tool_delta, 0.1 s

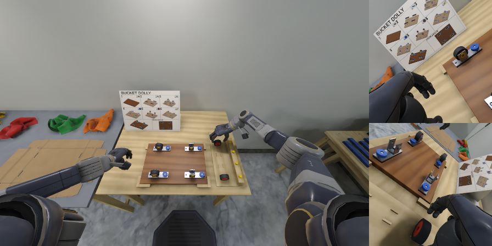R 226 689 451, 0 100 0, -100 0 1, 62, tips 15 8 124, 24 85 125, 6 85 125, -10 40 66, -21 39 60. L -301 619 270, 0 100 0, 0 0 -100, 42, tips 15 -18 124, 24 -75 125, 6 -76 125, -10 -40 66, -21 -40 59. Base. Head 0 49. Camera 757, 0 75 66, 100 0 0

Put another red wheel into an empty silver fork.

R499500517501500499500t500499500i500500500m500501500r500500500l500500499 L500500500500500500501t500500500i500500500m500500500r500500499l500500500 B500500500 E500500
